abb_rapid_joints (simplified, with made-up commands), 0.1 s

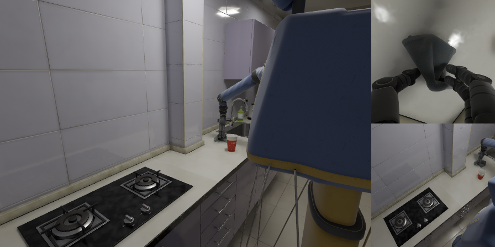R joints 84 74 -120 57 -59 17 -23, 584 -976 56, 0 0 -100, -19 98 0, 57, tips 0 -40 177, 15 39 178, -15 39 178. Torso joints 907. Base. Camera 56 826 637, 44 -86 -25, -89 -45 -1
MoveAbsJ [84.4,74.1,-119.7,56.5,-58.5,16.9,-23.4], v10, fine, tool0;
g_MoveTo 56.7;
Set_thumb [0.0,-40.2,176.8];
Set_index [15.2,38.9,178.3];
Set_middle [-15.2,39.0,178.5];
Set_torso [906.9];
Set_base [0.0,0.0,0.0];

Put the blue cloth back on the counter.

MoveAbsJ [85.3,74.6,-119.5,57.0,-59.6,16.4,-23.8], v50, fine, tool0;
g_MoveTo 56.2;
Set_thumb [0.0,-39.8,176.9];
Set_index [15.2,39.5,178.2];
Set_middle [-15.2,39.0,178.6];
